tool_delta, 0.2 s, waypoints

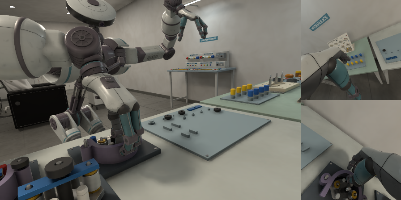R -78 190 389, -2 100 2, 62 3 -78, 19, tips 21 38 153, 34 77 155, 9 78 155. L 248 -106 1103, 0 100 0, -83 0 55, 119, tips 22 14 152, 30 -130 154, 6 -130 154. Camera 241, -2 23 97, 100 7 0

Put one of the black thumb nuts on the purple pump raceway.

R510494471499500500501t500500500i500500500m499501500 L500500500500500500500
